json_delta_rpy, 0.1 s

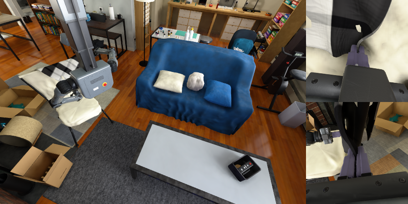R 661 -188 279, 6 90 -42, 100 -7 0, 7. L 581 118 98, 99 1 -12, -10 -50 -86, 3. Base. Camera -1101 380 1310, 43 -52 -74, -73 -69 5

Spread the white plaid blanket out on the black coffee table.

{"right": {"position": {"x": -2.2, "y": -0.4, "z": 0.9}, "grip": 0.00}, "left": {"position": {"x": -2.2, "y": -0.3, "z": 2.8}, "grip": 0.01}}
